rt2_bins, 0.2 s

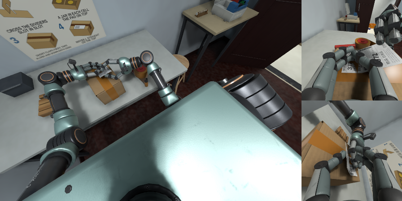R 556 -34 167, 35 92 -16, 50 -4 86, 19, tips 0 -21 146, 12 15 147, -12 15 146. L 632 -20 140, 8 -97 -23, -100 -9 0, 0, tips 0 6 145, 12 -3 146, -12 0 145. Base. Camera 105 -34 590, 37 -24 -90, -54 -84 0

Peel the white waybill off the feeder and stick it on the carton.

0 126 128 128 128 128 128 220 128 130 127 128 128 128 128 128 128 128 128 128 128 128 128 255 128 129 128 128 128 128 128 128 128 128 128 128
